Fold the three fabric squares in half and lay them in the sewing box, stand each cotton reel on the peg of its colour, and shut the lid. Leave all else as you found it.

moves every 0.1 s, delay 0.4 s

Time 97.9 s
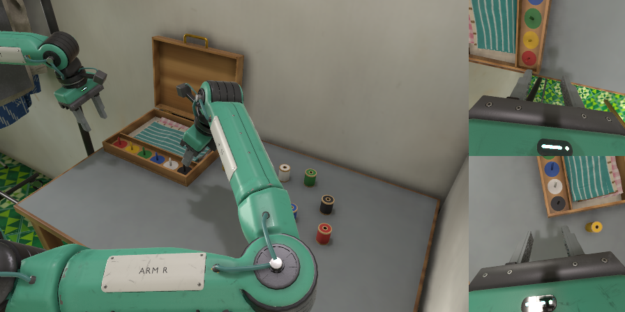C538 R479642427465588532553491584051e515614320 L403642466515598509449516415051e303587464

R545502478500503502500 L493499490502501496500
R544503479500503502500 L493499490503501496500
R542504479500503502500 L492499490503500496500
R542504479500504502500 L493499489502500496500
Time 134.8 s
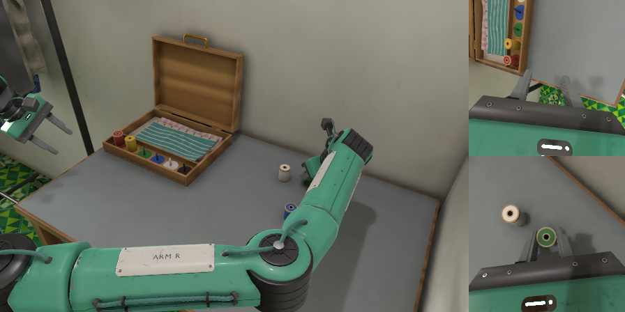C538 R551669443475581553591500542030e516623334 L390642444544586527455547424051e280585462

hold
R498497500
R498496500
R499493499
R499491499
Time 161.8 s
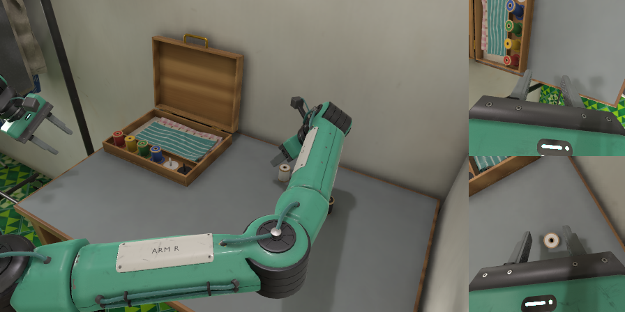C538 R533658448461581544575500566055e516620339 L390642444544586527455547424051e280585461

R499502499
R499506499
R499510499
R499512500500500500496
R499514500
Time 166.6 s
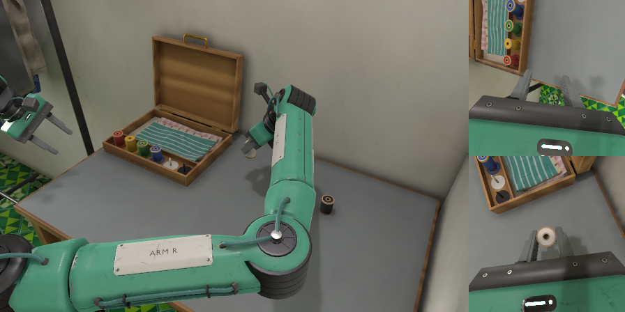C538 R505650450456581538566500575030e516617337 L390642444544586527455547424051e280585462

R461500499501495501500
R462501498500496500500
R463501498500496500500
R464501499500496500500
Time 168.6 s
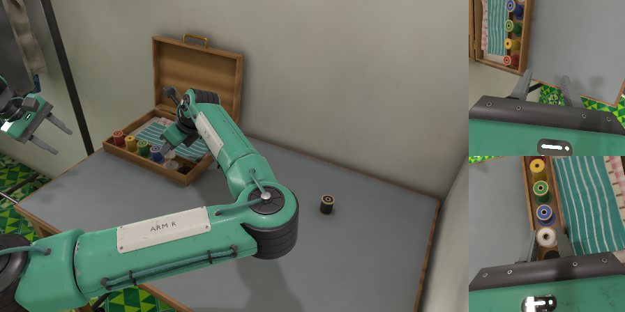C538 R452657457449581530551500586030e513616353 L390642444544586527455547424051e280585462

R498506500
R499507499
R499508499
R499508499
R499508499
R499508499
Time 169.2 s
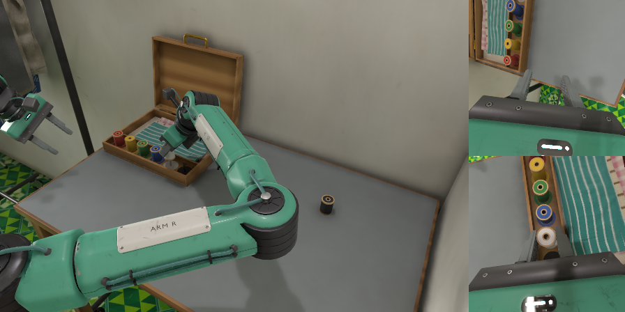C538 R452659457449581530551500586030e513617353 L390642444544586527455547424051e280585462

R499506500
R499504500
R499502499
R499500499
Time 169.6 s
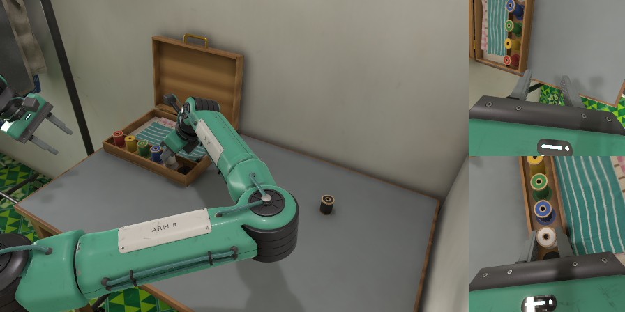C538 R452663457449581530551500586030e514618353 L390642444544586527455547424051e280585462

hold
hold
R499499500500499500510
R499499499500499500509
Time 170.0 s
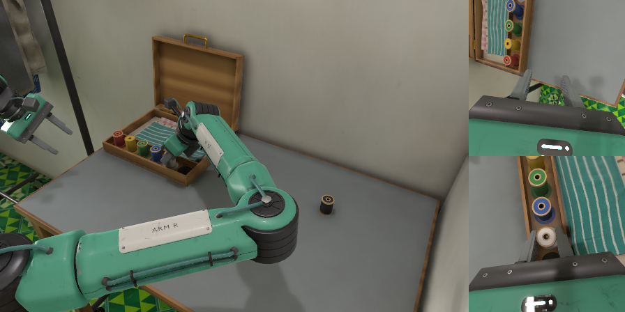C538 R452665457449581530551500586030e514619353 L390642444544586527455547424051e280585462

hold
hold
hold
hold
R499496500
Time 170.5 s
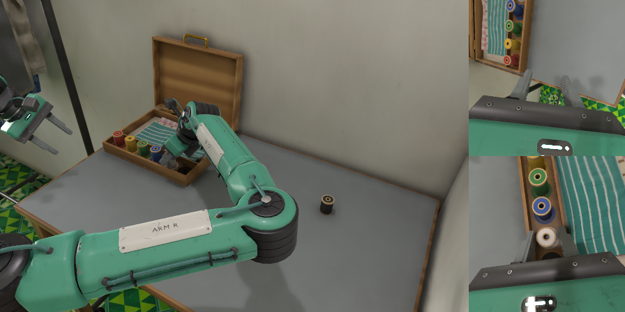C538 R452665457449581530550500586039e514619353 L390642444544586527455547424051e280585462

R500494499
R500490498
R501487498e500493498
R502485498
R504485497500500500503
R506488495500501500500
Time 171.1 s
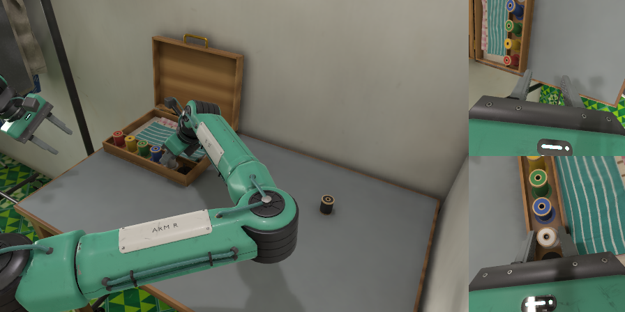C538 R453664457449581529551500586039e514618353 L390642444544586527455547424051e280585462

R508491494
R511491494500502500500
R514491493500502500503
R518492491500502500500
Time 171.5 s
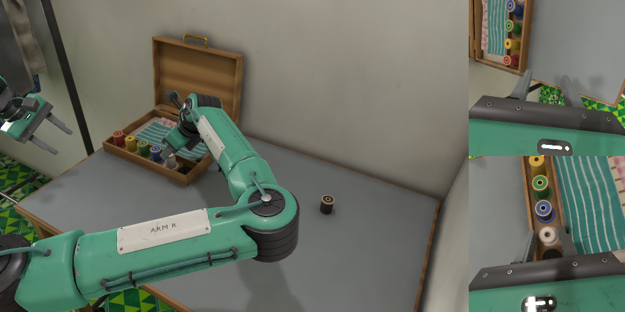C538 R454658456449581530551500586042e514616351 L390642444544586527455547424051e280585461

R522493490500502500503
R526493489500502499500
R530493488500502499503
R533493487500503500500
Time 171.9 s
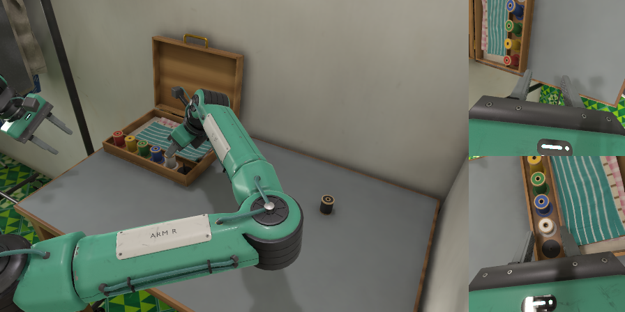C538 R460655453450581531553500585045e515616345 L390642444544586527455547424051e280585461

R536493487500503500503e501499483
R538494486500503500500
R538495485500503500500
R539497485500503500500
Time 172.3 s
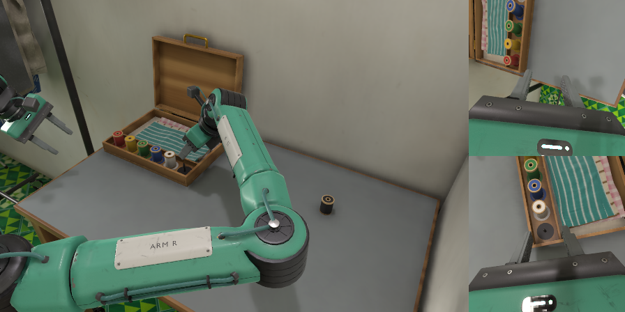C538 R473652448451581533556500583051e516617337 L390642444544586527455547424051e280585461

R539497485
R538497485500502500500
R537498485500503499503
R534499486499503499500
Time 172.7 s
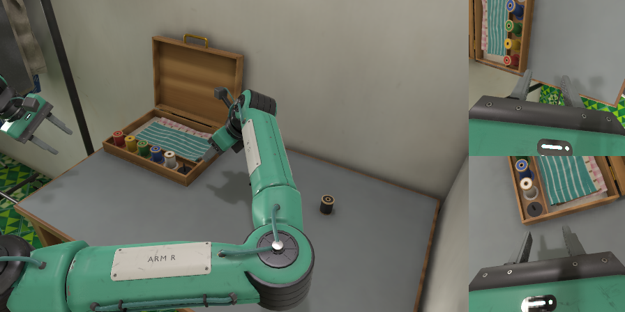C538 R490650442452581535560500580054e516618329 L390642444544586527455547424051e280585461

R533500486499503500500
R533501487500503500500
R533502487500503499500
R532502486500503499500e500498498
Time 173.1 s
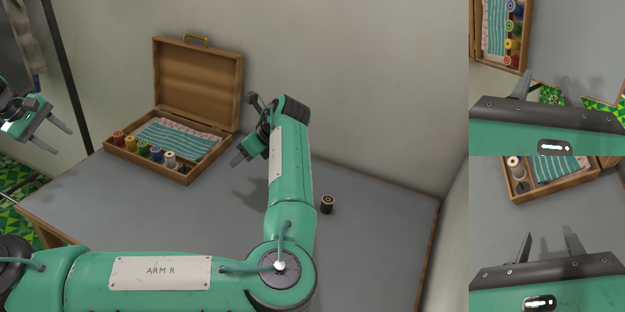C538 R507649436454581537562500578057e516620324 L390642444544586527455547424051e280585461

R531503487
R530503487500502500500
R529504488500503500500
R528504489
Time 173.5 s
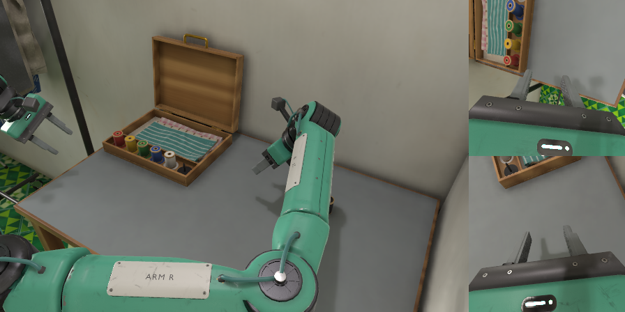C538 R522651431456581538566500575057e516620322 L390642444544586527455547424051e280585461

R527505489500502500500
R524505489500502500500
R523505490500502499500
R521505491500502499500
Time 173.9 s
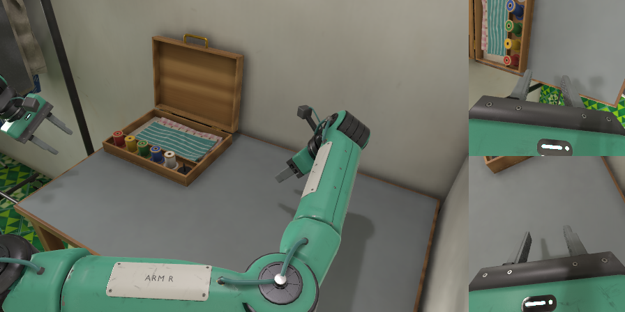C538 R536652425457581540569500573057e516621321 L390642444544586527455547424051e280585462

R518504492
R516504492500502500500
R515503493
R512502494
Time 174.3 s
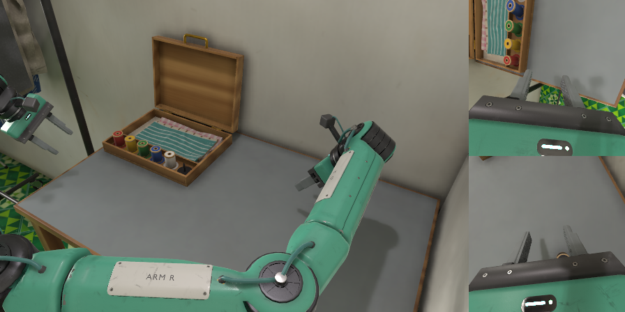C538 R547655421458581542570500571057e516621322 L390642444544586527455547424051e280585462

R509502496500501499500
R506501497
R504500498
hold
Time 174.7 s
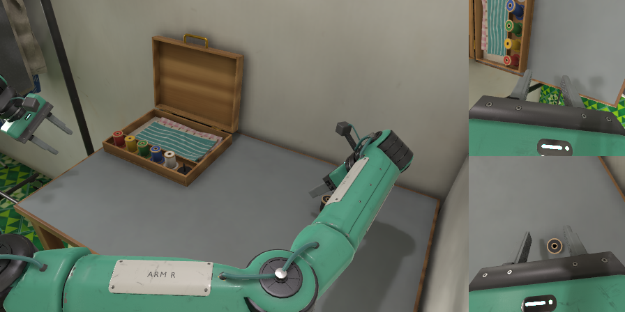C538 R554657418459581542572500570057e516622324 L390642444544586527455547424051e280585461

R499499499
hold
hold
R499502499500500500497
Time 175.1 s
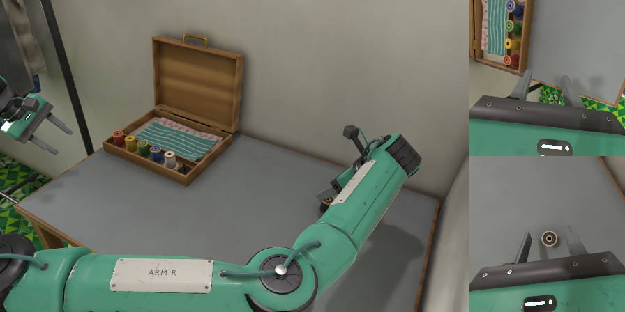C538 R557659417460581543573500569057e516622325 L390642444544586527455547424051e280585462

R499506500500500500496
R499510500
R498513499
R498514499
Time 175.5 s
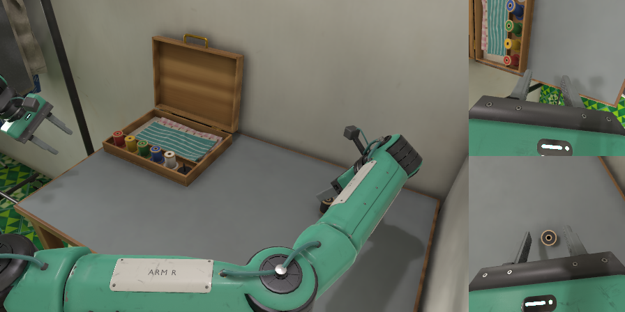C538 R557659417460581543572500569056e516622325 L390642444544586527455547424051e280585462

R499513499500500500497e499500502
R499511499
R499508499
hold
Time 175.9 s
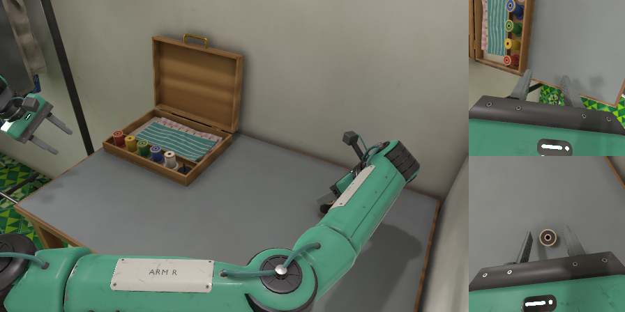C538 R557664417460581543572500569053e516623324 L390642444544586527455547424051e280585461

hold
hold
R499499500500500500496
hold
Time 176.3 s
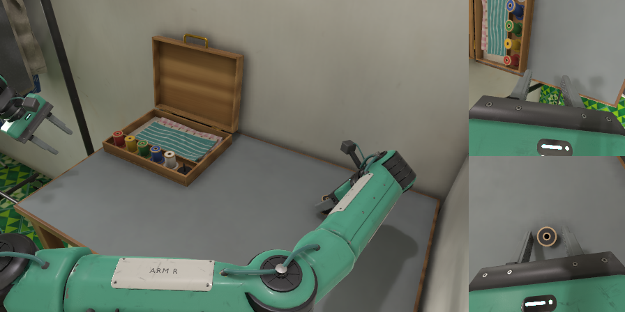C538 R557669417459581543572500569050e516623324 L390642444544586527455547424051e280585462

R499498499500500500496
R498498499
R498498499500500500496
hold
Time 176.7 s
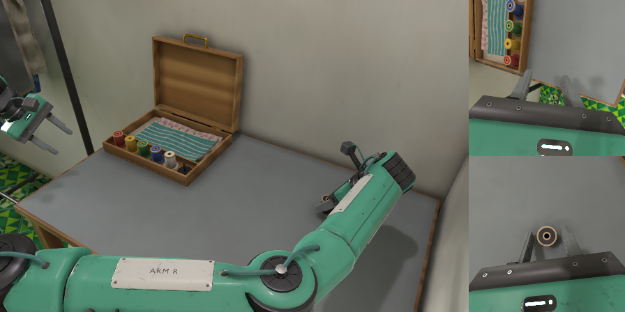C538 R557669417459581543572500569046e516623325 L390642444544586527455547424051e280585462

R499499500500500499496
hold
R499498499500500500496
hold
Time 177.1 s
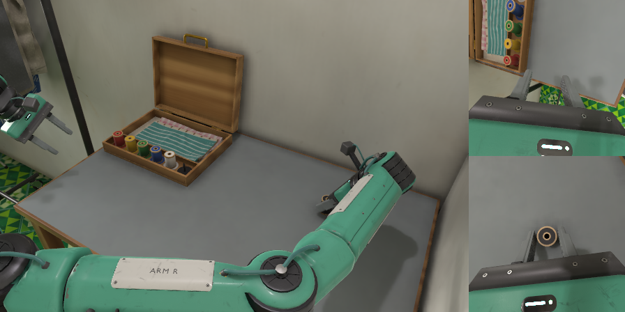C538 R557669417459581543572500569038e516623324 L390642444544586527455547424051e280585462

R499498500500500500496
hold
R498499499500500500496
hold
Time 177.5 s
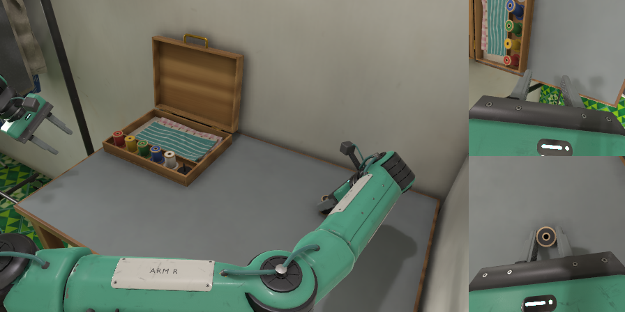C538 R557669417459581542572500569030e516623324 L390642444544586527455547424051e280585462

R499498499
hold
hold
R499497500
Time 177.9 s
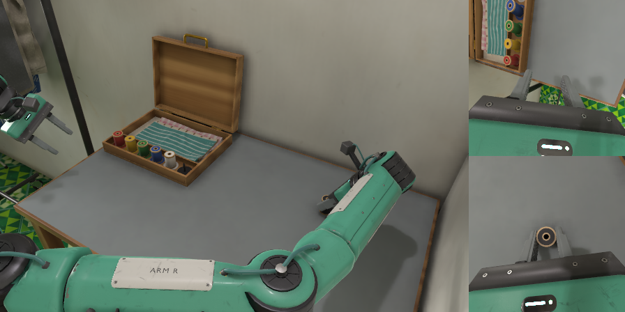C538 R557669417459581542572500569029e516623324 L390642444544586527455547424051e280585462

R499495500
R498492499
R498489499
R499486499
R499483500
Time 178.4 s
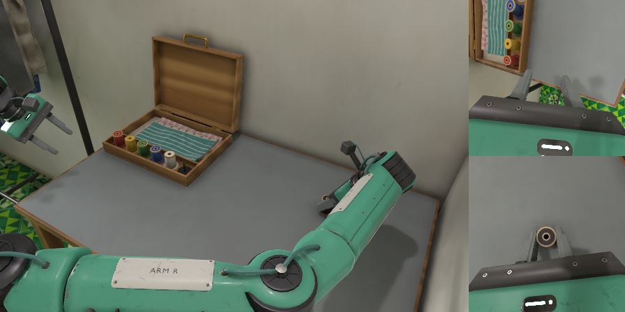C538 R557668417459581542573500569029e516623325 L390642444544586527455547424051e280585462

R498481500
R496478500
R491476502
R486475504500499500500
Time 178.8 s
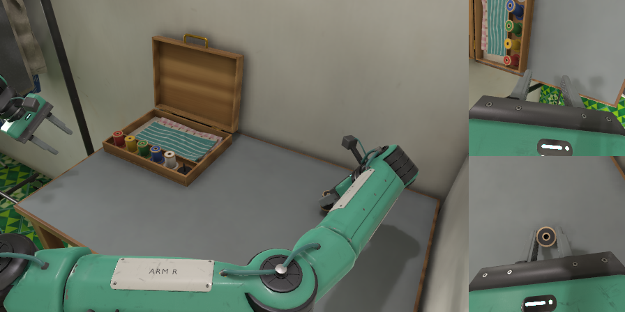C538 R557663417459581542573500569029e516622325 L390642444544586527455547424051e280585462

R482480505500498500500
R480487506500498500500
R477493506500498500500
R474495507500497500500
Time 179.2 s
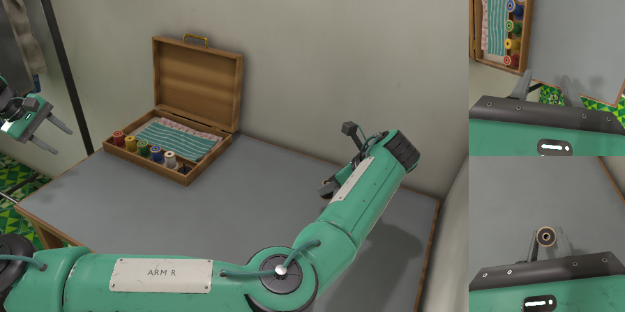C538 R554654418459581542572500569029e516621324 L390642444544586527455547424051e280585462

R471496509501496500500
R468497510501496500500
R465497511500497500500e499497498
R462497512500497500500
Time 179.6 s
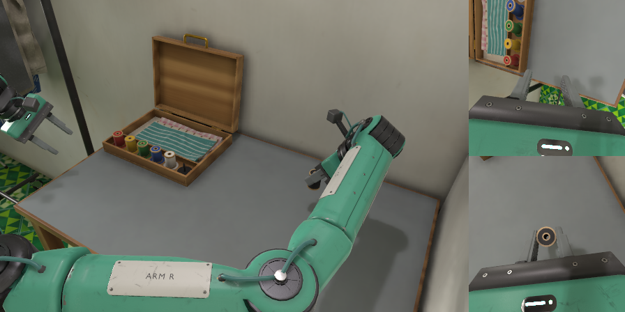C538 R545650421458581540570500572029e516620322 L390642444544586527455547424051e280585462

R461497513500496500500
R461498512500496501500
R461498512500496501500
R461498512500496500500
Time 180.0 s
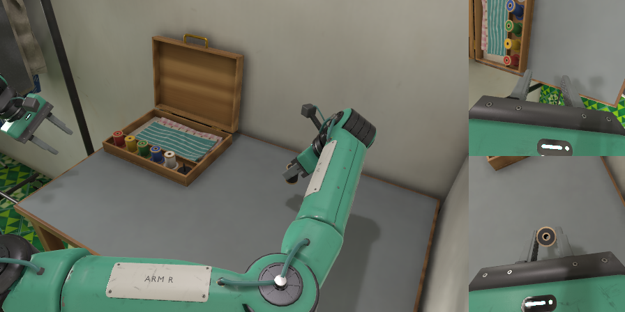C538 R530650426456581539566500575029e516620321 L390642444544586527455547424051e280585462

R461498512500496500500
R462498511501497500500
R463499510501497500500
R464500510500497500500e500495510
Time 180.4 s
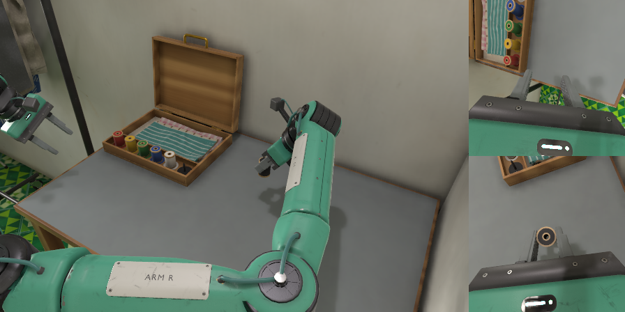C538 R513649432454581535561500579029e516620323 L390642444544586527455547424051e280585462

R464500510500497500500
R465500509500497500500
R467501509
R468501509500498500500
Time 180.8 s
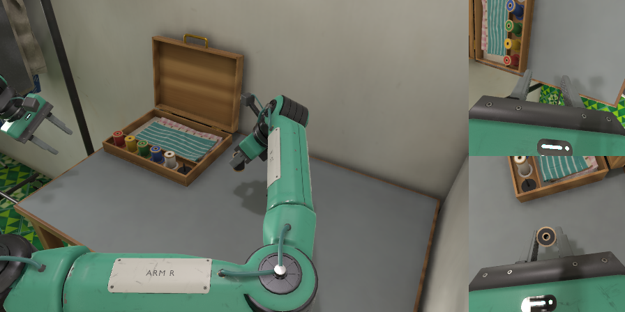C538 R497650437452581534557500582029e516619326 L390642444544586527455547424051e280585462

R470502509500497500500
R472502509500497500500
R475501510501498500500
R477502510501498500500
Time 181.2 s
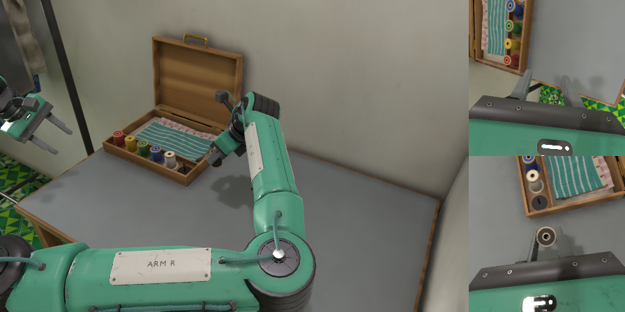C538 R483651441451581532554500584029e516618331 L390642444544586527455547424051e280585461

R480503509e499497514
R482504509e499497513
R485505508e499498512
R486507507e499500511
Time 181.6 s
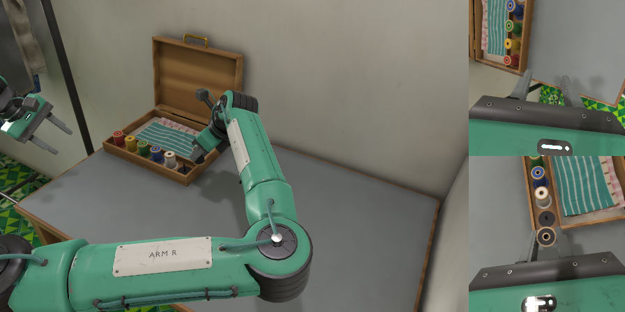C538 R472652445450581530551500586029e516618337 L390642444544586527455547424051e280585461

R489506505e499501509
R491505503e499501507
R494502502e499499506
R496500502
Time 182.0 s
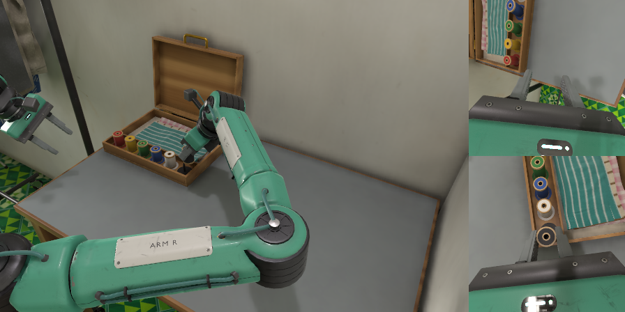C538 R466655449450581530551500586029e515617342 L390642444544586527455547424051e280585462

hold
hold
R499499499
hold
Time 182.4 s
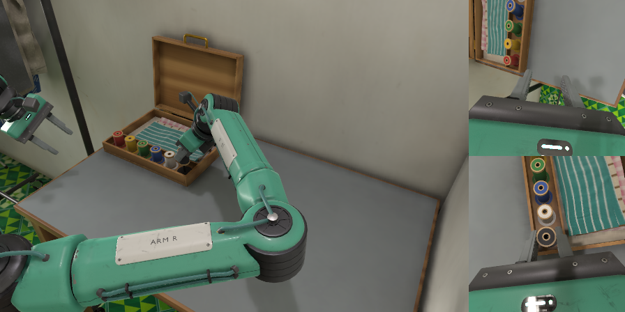C538 R463657450449581530551500586029e515617343 L390642444544586527455547424051e280585461

hold
R499501499
R499503499
R499506500
R499507500
R499508500
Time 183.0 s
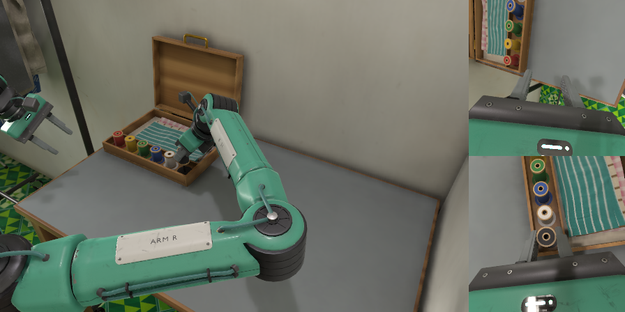C538 R463657450449581530551500586029e515617343 L390642444544586527455547424051e280585461

R499509499
R498509499
R498507499
R499505499
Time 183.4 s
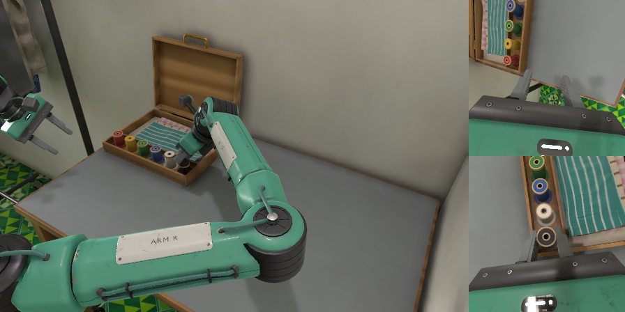C538 R463660451449581530551500586029e515618343 L390642444544586527455547424051e280585461

R499504499
R499502500
hold
hold
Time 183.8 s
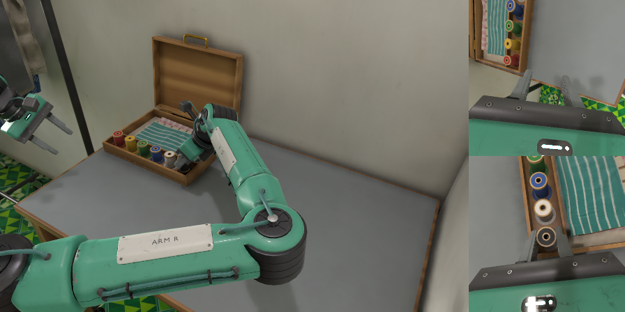C538 R463664450449581530551500586029e515619343 L390642444544586527455547424051e280585461

R499499499
hold
hold
R499499499500500500510
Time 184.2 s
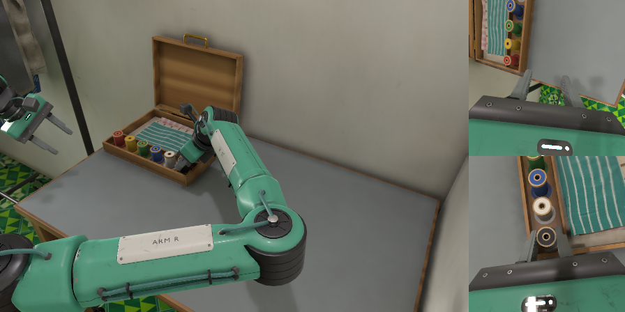C538 R463665450449581530551500586029e515619343 L390642444544586527455547424051e280585461

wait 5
R499496499
R500492498 L498499500499500499500
R501488498 L497498500
R502486498 L497497500499501499500
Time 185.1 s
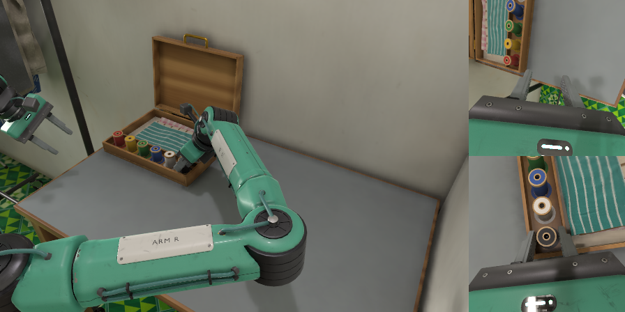C538 R463665450449581530551500586039e515619343 L390642444544586527455547424051e280585461

R502483498 L497497500499501499500
R502481498500501500503 L497498501499501498500
R501479500501505501500 L497497501498501498500
R499478502502508502505 L497497501
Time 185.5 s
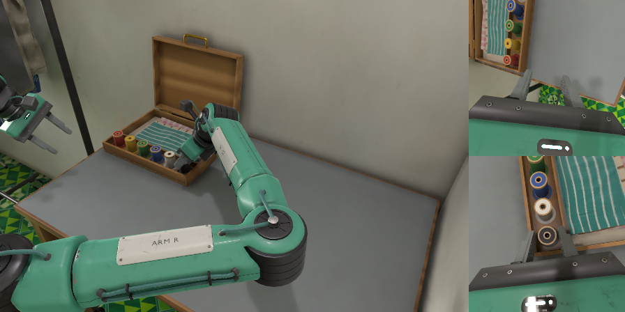C538 R464661450449581530551500586039e515619343 L389642444545586525455546424051e278586462

R499476505503510502500 L497497501499501499500
R499474507504512502508e500493495 L497497500498501499500
R497473509504513503500e499490498 L496497501498501498500
R497473511504513503509 L496497501498501498500
